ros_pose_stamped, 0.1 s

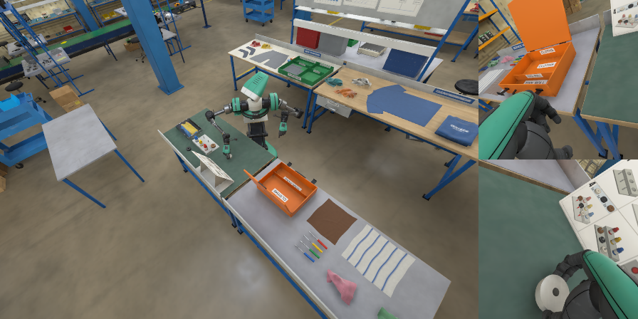R 517 -340 27, 0 1 -100, 99 -17 -1, 49, tips 15 14 124, 24 79 125, 6 78 125, -10 41 57, -22 42 51. L 450 203 182, 6 -19 -98, -98 19 -9, 23, tips 15 -21 124, 15 -73 125, 6 -43 74, -10 -40 66, -21 -39 60. Base. Camera 1903 -119 1656, -63 -6 -78, 5 99 -12
right_pose: {position: {x: 0.5169, y: -0.3403, z: 0.0271}, orientation: {x: -0.765, y: -0.644, z: -0.001, w: 0.005}}
right_gripper: {position: 0.0491}
right_thumb: {thumb_x: 0.0149, thumb_y: 0.0141, thumb_z: 0.1241}
right_index: {index_x: 0.0238, index_y: 0.0785, index_z: 0.1253}
right_middle: {middle_x: 0.0062, middle_y: 0.0778, middle_z: 0.1251}
right_ring: {ring_x: -0.0101, ring_y: 0.0415, ring_z: 0.0568}
right_little: {little_x: -0.0217, little_y: 0.0416, little_z: 0.0514}
left_pose: {position: {x: 0.4503, y: 0.2031, z: 0.1825}, orientation: {x: 0.631, y: -0.769, z: 0.092, w: 0.038}}
left_gripper: {position: 0.0226}
left_thumb: {thumb_x: 0.0148, thumb_y: -0.0205, thumb_z: 0.1243}
left_index: {index_x: 0.0153, index_y: -0.0729, index_z: 0.1254}
left_middle: {middle_x: 0.0063, middle_y: -0.0434, middle_z: 0.0741}
left_ring: {ring_x: -0.0095, ring_y: -0.0400, ring_z: 0.0662}
left_little: {little_x: -0.0213, little_y: -0.0393, little_z: 0.0599}
base: {forward: 0.0000, left: 0.0000, turn_left: 0.000}

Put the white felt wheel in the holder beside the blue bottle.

right_pose: {position: {x: 0.5147, y: -0.3412, z: 0.0474}, orientation: {x: -0.762, y: -0.647, z: -0.001, w: 0.001}}
right_gripper: {position: 0.0345}
right_thumb: {thumb_x: 0.0156, thumb_y: 0.0264, thumb_z: 0.1224}
right_index: {index_x: 0.0236, index_y: 0.0734, index_z: 0.1249}
right_middle: {middle_x: 0.0062, middle_y: 0.0706, middle_z: 0.1237}
right_ring: {ring_x: -0.0104, ring_y: 0.0417, ring_z: 0.0567}
right_little: {little_x: -0.0214, little_y: 0.0416, little_z: 0.0510}
left_pose: {position: {x: 0.4500, y: 0.2032, z: 0.1826}, orientation: {x: 0.631, y: -0.769, z: 0.092, w: 0.038}}
left_gripper: {position: 0.0224}
left_thumb: {thumb_x: 0.0150, thumb_y: -0.0204, thumb_z: 0.1243}
left_index: {index_x: 0.0152, index_y: -0.0730, index_z: 0.1254}
left_middle: {middle_x: 0.0063, middle_y: -0.0434, middle_z: 0.0742}
left_ring: {ring_x: -0.0096, ring_y: -0.0402, ring_z: 0.0655}
left_little: {little_x: -0.0211, little_y: -0.0392, little_z: 0.0593}
base: {forward: 0.0000, left: 0.0001, turn_left: 0.000}
